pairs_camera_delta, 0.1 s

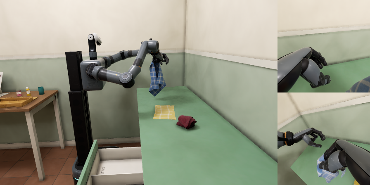R 136 -276 1598, -38 43 82, 93 13 36, 0, tips 16 40 124, 24 51 125, 6 48 125, -14 43 56. L 233 -273 1695, 22 92 -32, -97 21 -8, 30, tips 17 -23 123, 26 -70 125, 6 -70 124, -13 -41 66. Base. Camera 1338, -4 -96 -26

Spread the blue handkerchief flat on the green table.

R: position x=+0 y=+0 z=+0 thumb thumb_x=+3 thumb_y=+24 thumb_z=-10 index index_x=-1 index_y=-13 index_z=-5 middle middle_x=+0 middle_y=-11 middle_z=-6 ring ring_x=+0 ring_y=+0 ring_z=+0 | L: position x=+0 y=+0 z=+0 grip=+1 thumb thumb_x=+0 thumb_y=+0 thumb_z=+0 index index_x=+1 index_y=-1 index_z=+0 middle middle_x=+0 middle_y=-1 middle_z=+0 ring ring_x=+0 ring_y=+0 ring_z=+0 | base forward=+0 left=+0 turn_left=+0.0
